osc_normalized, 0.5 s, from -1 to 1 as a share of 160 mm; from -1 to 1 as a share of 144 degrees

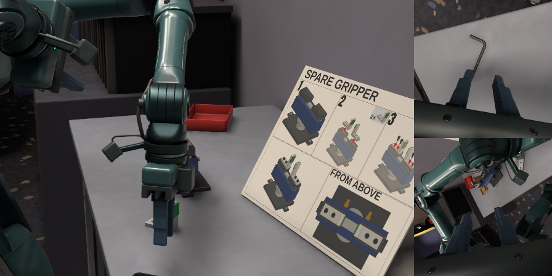R 349 -132 346, 1 86 -50, 1 -50 -86, 36. L 449 -66 73, 0 -12 -99, -13 98 -12, 32. Base. Camera 789 -929 541, -28 91 -31, 96 30 0

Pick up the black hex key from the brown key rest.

[-0.002, -0.001, -0.001, 0.000, 0.000, 0.000, 0.35, 0.043, -0.081, -0.121, 0.038, -0.003, -0.059, 0.42, 0.000, 0.000, 0.000]
